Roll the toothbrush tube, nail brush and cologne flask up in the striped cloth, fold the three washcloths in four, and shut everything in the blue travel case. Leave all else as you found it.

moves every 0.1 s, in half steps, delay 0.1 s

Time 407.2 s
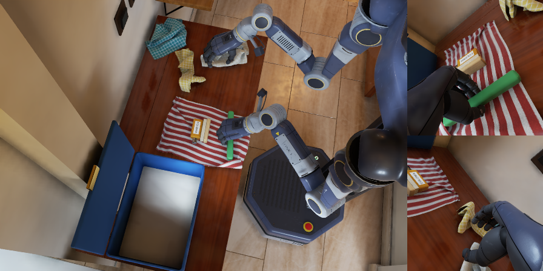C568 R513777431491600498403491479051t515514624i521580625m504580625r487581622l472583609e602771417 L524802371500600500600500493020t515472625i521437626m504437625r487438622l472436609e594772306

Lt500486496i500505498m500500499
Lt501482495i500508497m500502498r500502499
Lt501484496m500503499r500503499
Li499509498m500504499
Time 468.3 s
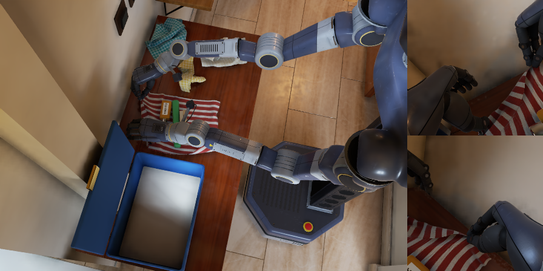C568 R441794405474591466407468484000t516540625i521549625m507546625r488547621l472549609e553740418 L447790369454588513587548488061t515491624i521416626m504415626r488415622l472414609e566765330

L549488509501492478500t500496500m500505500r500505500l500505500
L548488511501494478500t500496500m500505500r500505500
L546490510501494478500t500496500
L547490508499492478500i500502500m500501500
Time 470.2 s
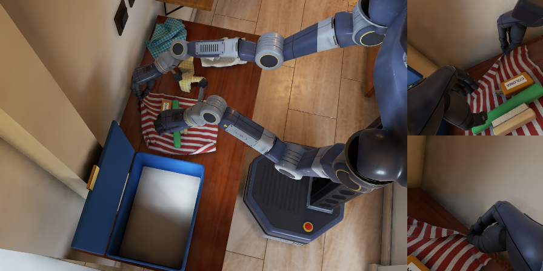C568 R441794405474591466407467484000t516540625i521549625m507546625r488547621l472549609e553740418 L471786374487599510599513500046t515484624i521422625m504423625r488422622l472420609e570765334

L546522486498496490500
L553524485497496488500
L553524485495496487500
L550524486495496487500
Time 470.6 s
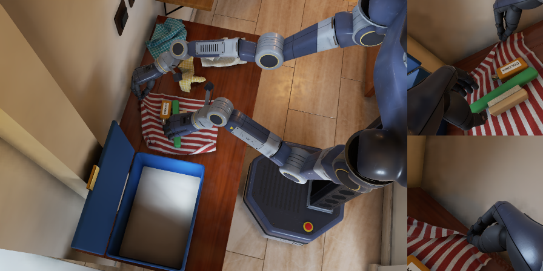C568 R441794405474591466407467484000t516540625i521549625m507546625r488547621l472549609e553740418 L480791371494600508600506503046t515484624i521422625m504423625r488422622l472420609e574767331

L546524486496496489500
L528522491499498493500
L512520497
L503518499
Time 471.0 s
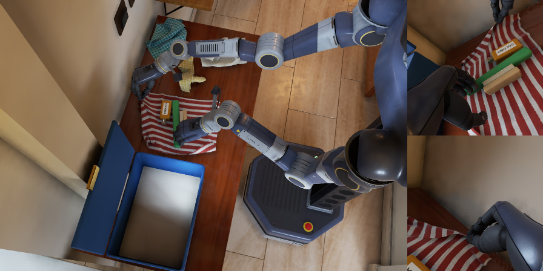C568 R441794405474591466407467484000t516540625i521549625m507546625r488547621l472549609e553740418 L488796369501600506600499505046t515484624i521422625m504423625r488422622l472420609e578769328

L500518500
L501518498
L501516498
L496508498
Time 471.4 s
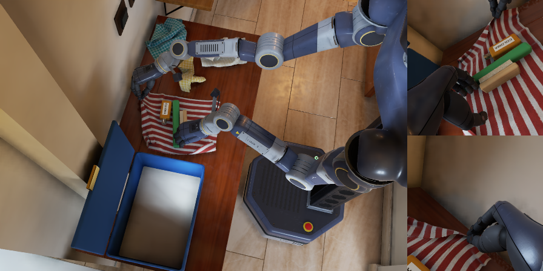C568 R441794405474591466407467484000t516540625i521549625m507546625r488547621l472549609e553740418 L488800369501600505600499505046t515484624i521422625m504423625r488422622l472420609e579769327

L491502500
L487502501
L487502501m500499501
L487502499
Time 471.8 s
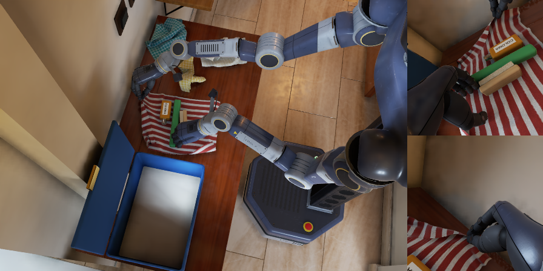C568 R441794405474591466407467484000t516540625i521549625m507546625r488547621l472549609e553740418 L486801369500600505600499505046t515484624i521422625m504424625r488422622l472420609e578769327

L487502499
L487502499m499498501
L487502499
hold
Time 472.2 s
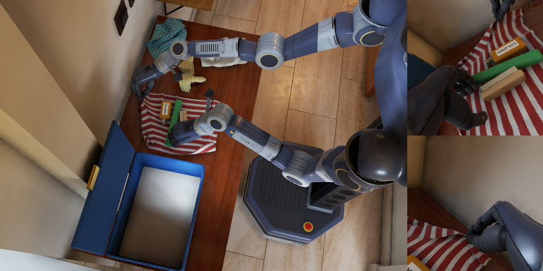C568 R441794405474591466407467484000t516540625i521549625m507546625r488547621l472549609e553740418 L483801369500600505600499505046t515484624i521422625m504423626r488422622l472420609e576768329

Lm500498500
hold
hold
L506500501
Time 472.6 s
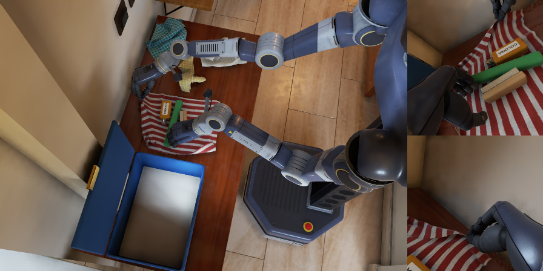C568 R441794405474591466407467484000t516540625i521549625m507546625r488547621l472549609e553740418 L482801369500600505600500505047t515484624i521423625m504422625r488422622l472420609e575768329

L510498502
L511498505
L510496507500500500500m500501500
L508496512
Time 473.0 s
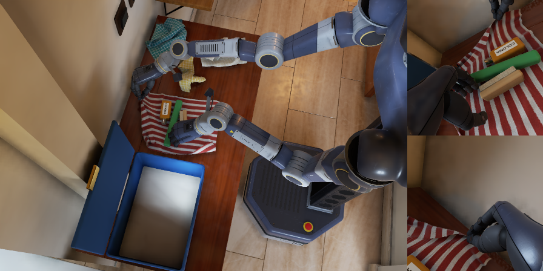C568 R441794405474591466407467484000t516540625i521549625m507546625r488547621l472549609e553740418 L484801370501600505600499505047t515484624i521423625m504421626r488422622l472420609e576768329

L504498520
L501498522
L501498522
L502500521
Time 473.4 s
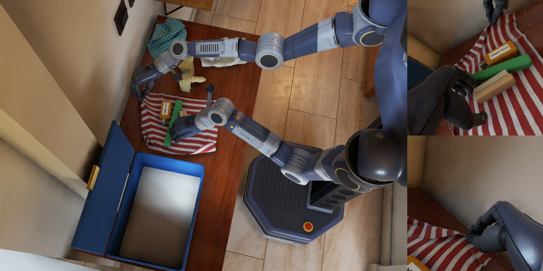C568 R441794405474591466407467484000t516540625i521549625m507546625r488547621l472549609e553740418 L484800374501600505600499505047t515484624i521423625m504422626r488422622l472420609e575768331

L502498521
hold
L503498503
hold
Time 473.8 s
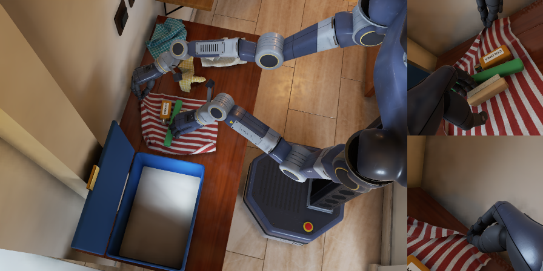C568 R441794405474591466407467484000t516540625i521549625m507546625r488547621l472549609e553740418 L484800378501600505600499505047t515484624i521422625m504422626r488422622l472420609e574767333

hold
Lt500496500i500504500m500505500r500505500l500505500
Lt500495500i500505500m500506500l500506500
Lt500495500i500505500m500506500r500506500l500506500
